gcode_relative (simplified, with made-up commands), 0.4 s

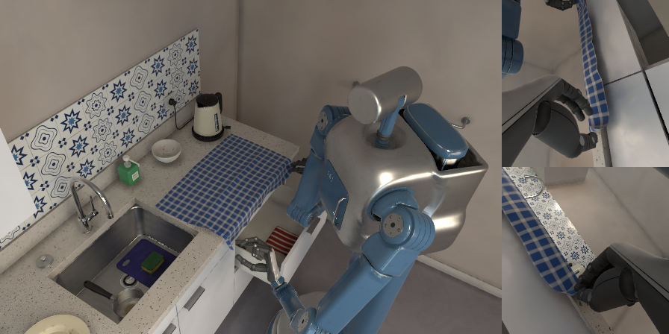R 36 -632 913, 61 -71 -35, 53 4 85, 0, tips 21 59 176, 34 69 177, 8 70 178, -15 61 80, -31 59 72. L 419 -215 869, 88 -44 20, 48 74 -47, 37, tips 21 -37 176, 35 -95 179, 8 -95 178, -14 -57 93, -30 -55 84. Camera 726 867 2432, -21 -70 -68, -97 25 5

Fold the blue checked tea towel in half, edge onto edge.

T1 G91 G1 X0.3 Y-0.2 Z-0.1
T2 G91 G1 X7.6 Y-6.9 Z-11.0 A1.7 B-9.6 C1.2 S34.8
T2 M100 (thumb) 1.1 -0.9 0.0
T2 M100 (index) -1.3 1.0 -1.3
T2 M100 (middle) 1.0 0.8 -0.9
